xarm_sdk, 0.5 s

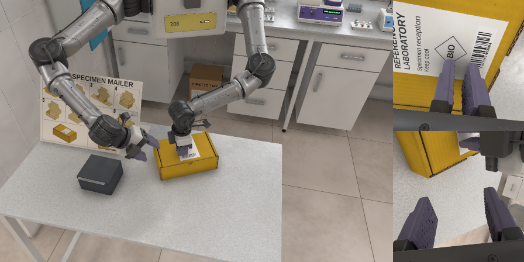R 536 -236 999, -7 70 -71, -7 71 71, 57. L 481 -115 914, 0 0 -100, 100 6 0, 13. Base. Camera 1256 -259 1758, -70 18 -69, 22 97 2
right.set_servo_cartesian([535.8, -235.9, 999.3, 135.1, -0.2, -174.3])
right.set_gripper_position(513)
left.set_servo_cartesian([480.9, -115.2, 914.2, -179.9, -0.1, 93.5])
left.set_gripper_position(118)
base.move(0.0, 0.0, 0.0)

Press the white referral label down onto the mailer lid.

right.set_servo_cartesian([534.6, -235.7, 998.8, 135.1, -0.3, -174.3])
left.set_servo_cartesian([481.0, -112.5, 917.8, -180.0, 0.0, 93.4])
base.move(0.0, -0.1, 0.0)
